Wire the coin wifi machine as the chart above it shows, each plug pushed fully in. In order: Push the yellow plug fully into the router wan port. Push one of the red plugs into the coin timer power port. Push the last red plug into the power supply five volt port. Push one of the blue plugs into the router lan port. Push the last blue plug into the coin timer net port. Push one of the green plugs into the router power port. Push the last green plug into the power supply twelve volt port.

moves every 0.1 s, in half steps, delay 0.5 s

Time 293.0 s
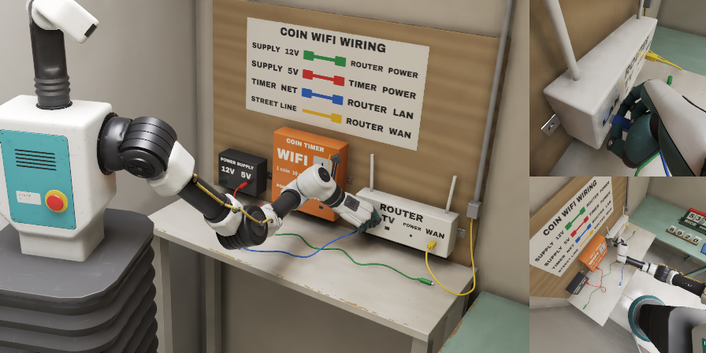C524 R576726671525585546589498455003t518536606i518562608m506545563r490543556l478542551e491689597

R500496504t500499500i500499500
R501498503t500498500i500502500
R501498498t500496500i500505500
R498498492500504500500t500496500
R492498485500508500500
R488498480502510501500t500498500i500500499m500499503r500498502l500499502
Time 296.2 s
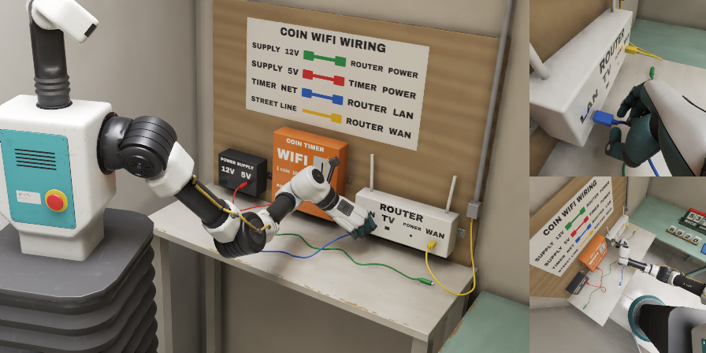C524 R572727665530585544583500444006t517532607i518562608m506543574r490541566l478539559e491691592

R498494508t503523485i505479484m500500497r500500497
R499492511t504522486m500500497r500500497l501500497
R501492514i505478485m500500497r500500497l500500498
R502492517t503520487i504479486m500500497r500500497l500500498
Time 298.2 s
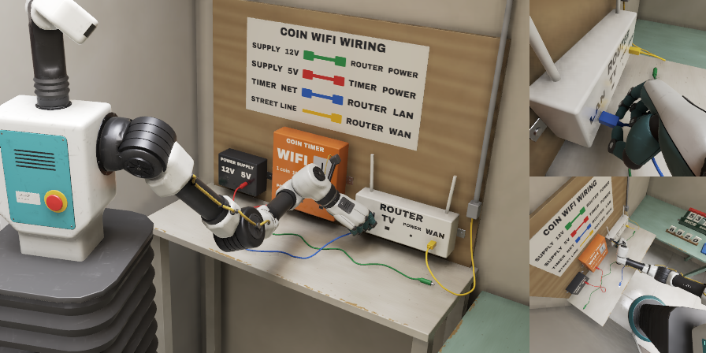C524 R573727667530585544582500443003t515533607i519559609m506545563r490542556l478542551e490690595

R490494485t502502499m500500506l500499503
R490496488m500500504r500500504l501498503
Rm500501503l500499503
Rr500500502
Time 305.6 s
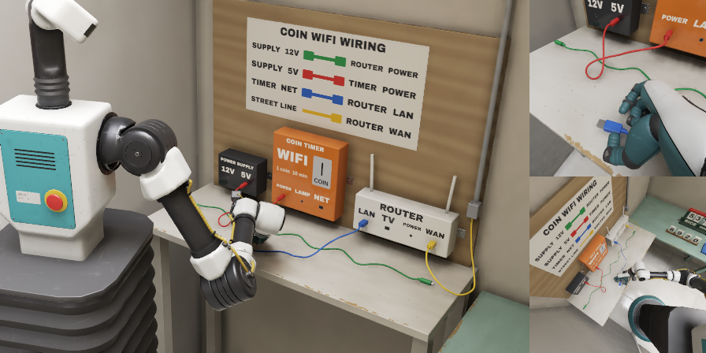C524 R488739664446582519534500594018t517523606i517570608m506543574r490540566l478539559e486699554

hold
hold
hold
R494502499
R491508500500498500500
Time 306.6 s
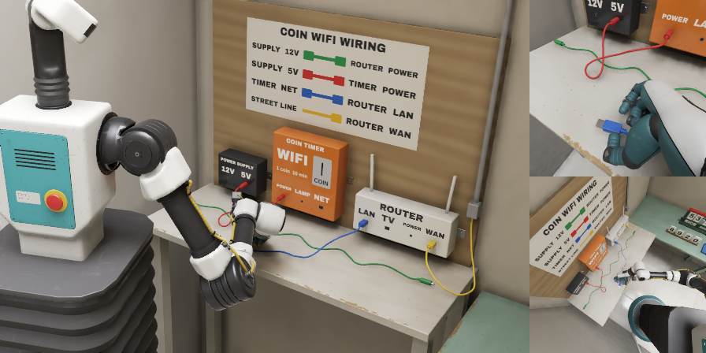C524 R488740664446582519533500594018t517523606i517570608m506543574r490540566l478539559e485700554

hold
hold
Rt501505500i501495500
R498502499
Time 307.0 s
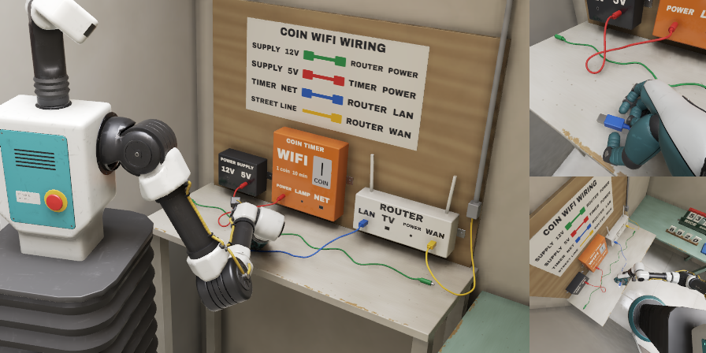C524 R488744664446582519533500594018t517523606i517570608m506543574r490540566l478539559e484701555

Rt500504500i500495500
Rt500502500i501495500
Ri501495500
Rt500502500i501495500
Rt500503500i500495500
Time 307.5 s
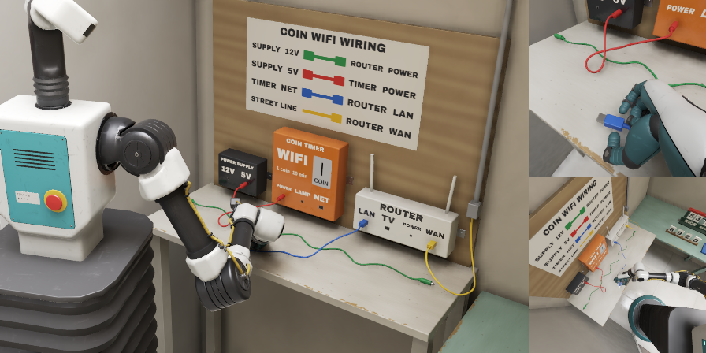C524 R488744664446582519533500594016t517524606i517569608m506543574r490540566l479539559e484701555

Rt500504500i500495500
R498498499t500501499i500498499
R498492499t500505498i501495497m500500499r500501499l500500499
R497484501t501508496i502492495m500500497r500500497l501500497
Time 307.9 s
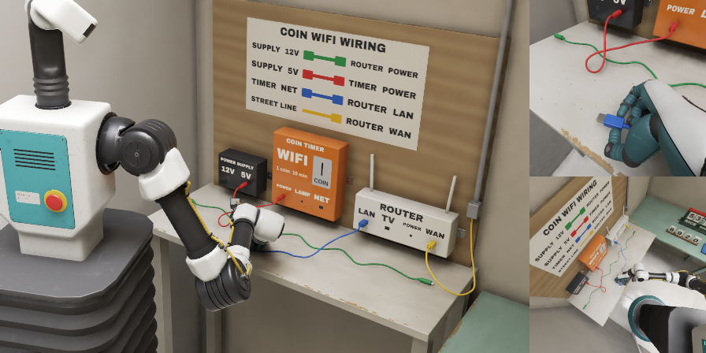C524 R488744664446582519533499594008t518529607i518562608m507543574r490540566l479539559e484701555

R497474501t500506498i501493497m500500497
R497466501t500503498i500495498m500500497r500500497l501501498
R498464499m500500497r500500497l500500498
R497474501i501495497m500500497r500500497l500500498
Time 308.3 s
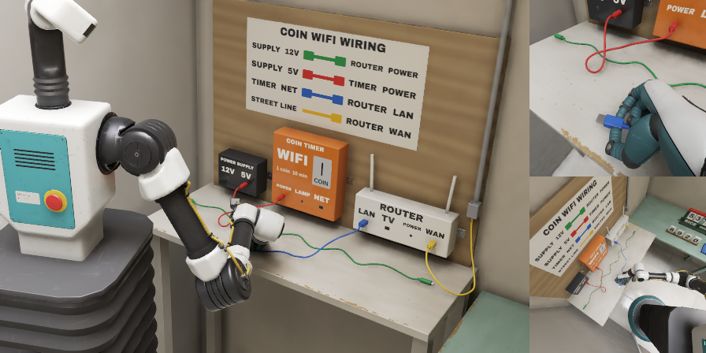C524 R488744664446582519533500594005t517531607i518558608m507543574r490540566l479539559e484701555

R497488501m500500497l500500498
hold
R499496502m500501498r500501499l500501499
hold
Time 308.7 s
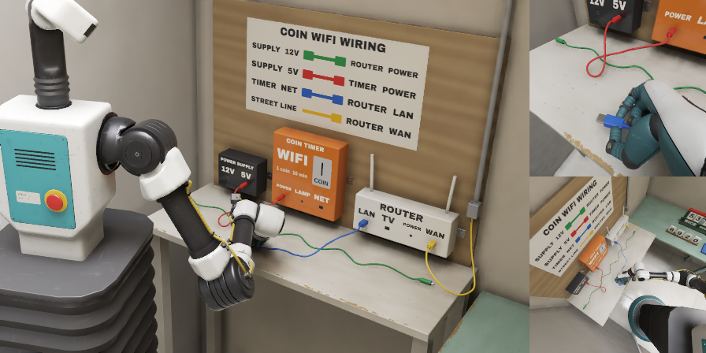C524 R488740664446582519533500594004t518532607i518559609m507543571r490540563l479540556e486700554

hold
R501492503500502500500r499501499
R513466514500522500500
R527440526499542497500
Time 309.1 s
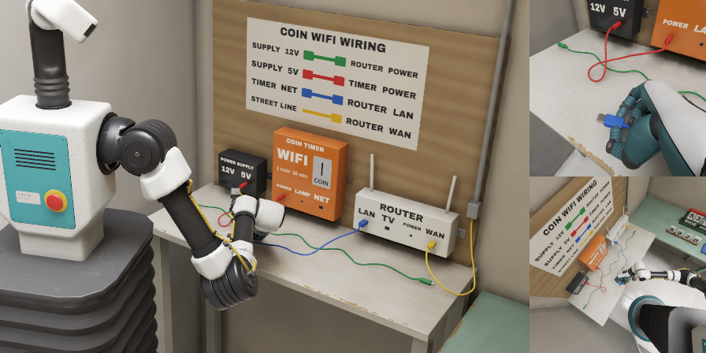C524 R488737664446582519533500594004t518532607i518559609m507544566r490540560l479540554e487699554

R536434526499554497500
R538444522499556497500t500503498i501494497m500500499r500501499l500500499
R539456516499556497500t500504498i501493497m500500498r500501498
R542462515499556497500t500505497i501492496l500501498
R545468513499558497500t501506497i502491496r500501499
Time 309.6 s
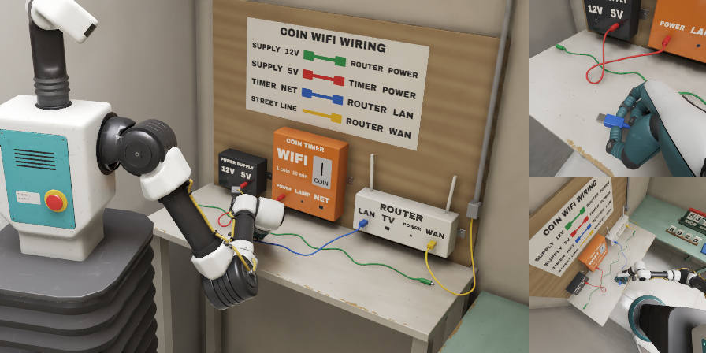C524 R490733666448582524542500591004t518532607i518559609m507544566r490541559l478541553e486699554

R548472512499556497500t501507496i502491495m500501499r500501499
R549478510499556497500i502490495
R550482508499556497500t500507496
R550488508499556497500
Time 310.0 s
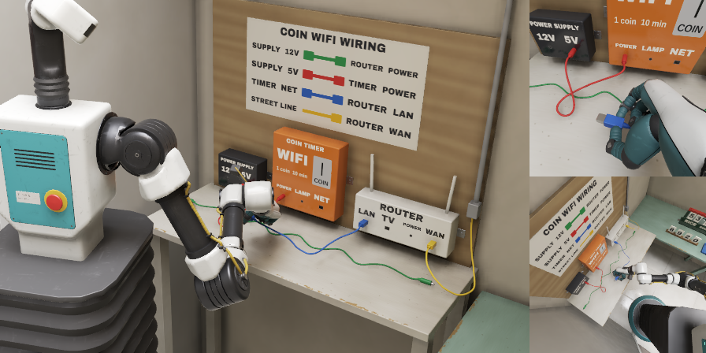C524 R497723671459583539569500572004t518532607i518559609m507544565r490542558l478541552e482702557

R552492509499558497500
R551498511499558497500
R551500511499556497500
R548504512498556499500
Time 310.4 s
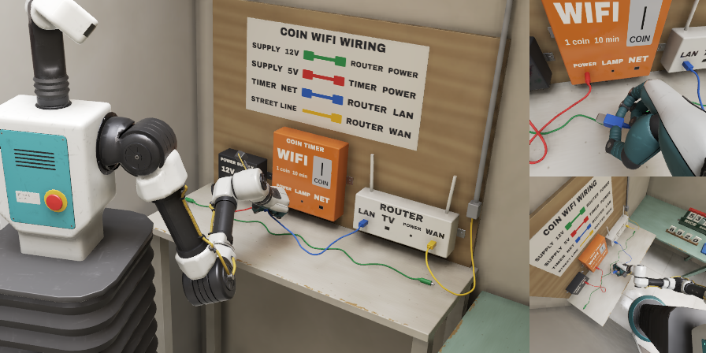C524 R508718673478583551592499540004t518532607i519559609m507545563r490543556l478542551e474705565

R548508512498556499500
R544514515499556497500t500506497i501491495
R542518518497554496500i501492496
R541526524499542497500t500505497i502493496
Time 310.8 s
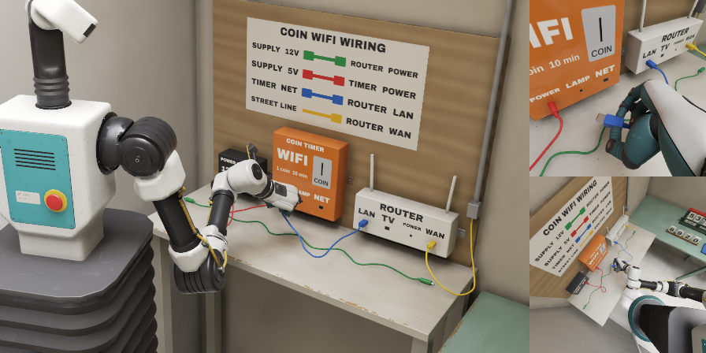C524 R521717675504583555600498496004t518532607i518559609m507545563r490543556l478542551e468706581

R543534530499528497500t500503498i501495497
R536532526500516500500m500499501r500500501l501500501
R525520518500508500500i501494497
R510508507t500504497i501493496
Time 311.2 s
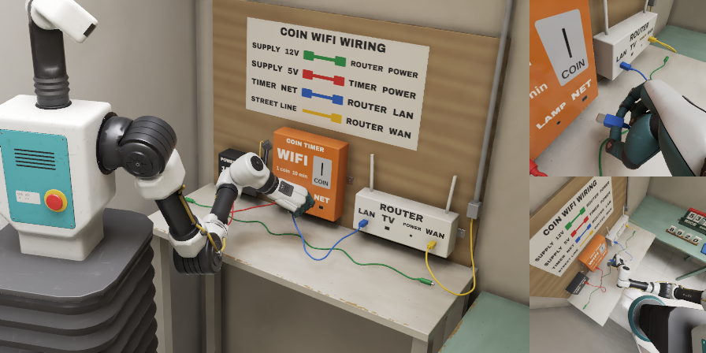C524 R532719678525584549591497459005t518532607i518559609m507545563r490543556l478542551e467701596

R502500501t500502498i501494497
Rl500499500
Rm500500501
Rr500499500l500499501
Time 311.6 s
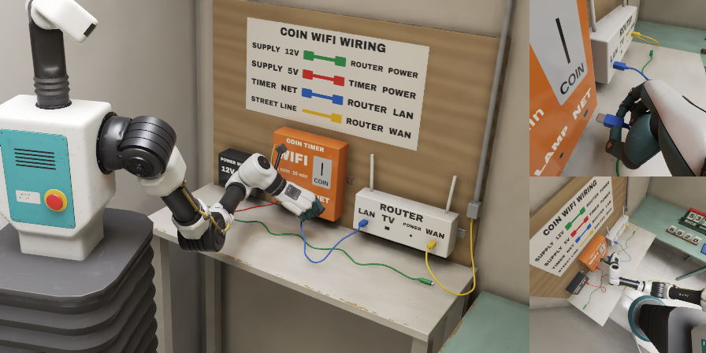C524 R540725683534584543582495443004t518532607i518559609m507545563r490543556l478542551e468696605

hold
hold
R496494495
hold
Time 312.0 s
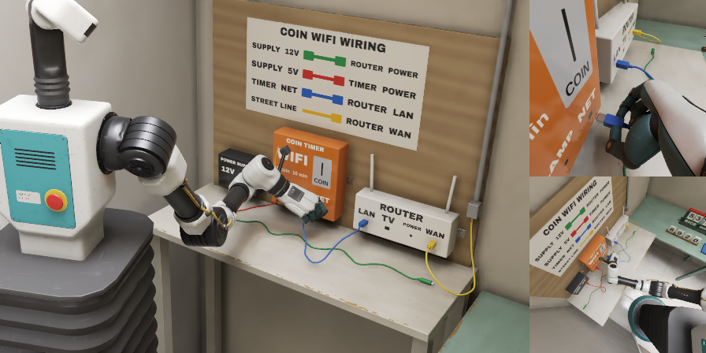C524 R542727684535584543582496442004t518532607i518559609m507544565r490543557l478541552e469695606

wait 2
R499496502500496500500
R502496505500494500500
R503496506
R503496506
